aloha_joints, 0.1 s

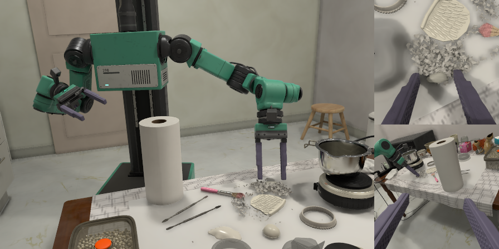R joints -33 17 16 139 -92 66 -40, 332 -57 670, 46 85 -25, 76 -53 -38, 80. L joints -7 60 18 79 -113 69 -20, 457 477 507, 41 -1 -91, 0 -100 1, 49. Torso joints 408. Camera 1204 352 879, -95 -12 -29, -11 99 -5
[-0.131, 1.044, 0.314, 1.382, -1.968, 1.212, -0.346, 0.61, -0.584, 0.290, 0.276, 2.428, -1.601, 1.152, -0.702, 1.00, 0.408]

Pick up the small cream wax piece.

[-0.114, 1.031, 0.288, 1.359, -1.976, 1.189, -0.358, 0.61, -0.584, 0.289, 0.276, 2.427, -1.600, 1.152, -0.702, 1.00, 0.408]
